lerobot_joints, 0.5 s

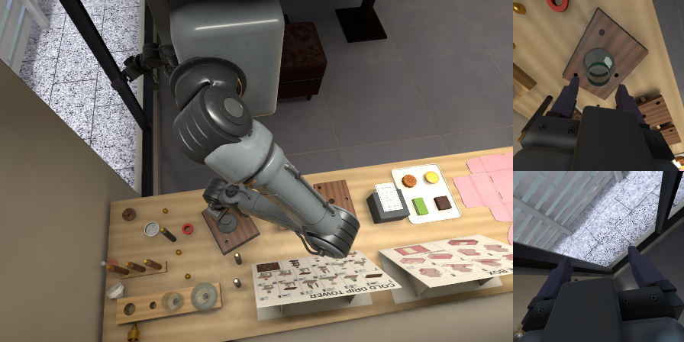R joints -32 13 6 116 2 -35 44, 406 -367 272, 76 -16 -63, -45 -83 -33, 94. L joints -49 29 -26 121 7 -65 -13, 77 204 159, 0 0 -100, -71 -71 0, 62. Torso joints 682. Base. Camera 14 523 1164, -7 -42 -90, -99 15 0
{"right_j1.pos": -32.0, "right_j2.pos": 12.6, "right_j3.pos": 6.2, "right_j4.pos": 115.7, "right_j5.pos": 1.6, "right_j6.pos": -35.2, "right_j7.pos": 43.6, "right_grip.pos": 100, "left_j1.pos": -49.2, "left_j2.pos": 29.2, "left_j3.pos": -26.4, "left_j4.pos": 120.6, "left_j5.pos": 6.9, "left_j6.pos": -65.2, "left_j7.pos": -12.8, "left_grip.pos": 66, "t1.pos": 682.2, "forward.pos": 0.0, "left.pos": 0.0, "turn_left.pos": 0.0}

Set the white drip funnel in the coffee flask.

{"right_j1.pos": -31.9, "right_j2.pos": 12.6, "right_j3.pos": 6.2, "right_j4.pos": 115.7, "right_j5.pos": 1.5, "right_j6.pos": -35.4, "right_j7.pos": 43.6, "right_grip.pos": 100, "left_j1.pos": -49.1, "left_j2.pos": 29.2, "left_j3.pos": -26.4, "left_j4.pos": 120.6, "left_j5.pos": 6.9, "left_j6.pos": -65.2, "left_j7.pos": -12.8, "left_grip.pos": 66, "t1.pos": 682.2, "forward.pos": 34.9, "left.pos": 33.0, "turn_left.pos": 0.0}
